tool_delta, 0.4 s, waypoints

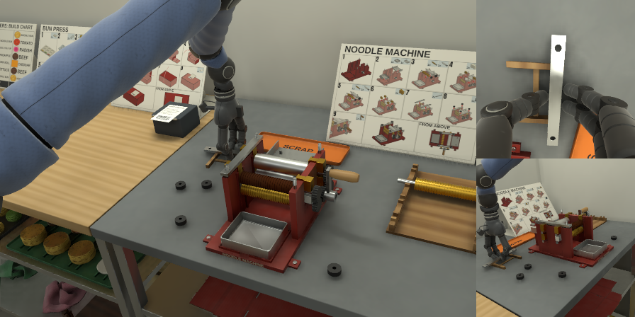R -97 736 1250, 0 100 0, 40 0 92, 23, tips 0 -23 176, 15 22 178, -15 22 177. Base. Camera 760, -6 52 85, 99 11 0

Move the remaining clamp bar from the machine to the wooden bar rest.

R501500497500500500507t500496501i500503500m500503501 B500500500
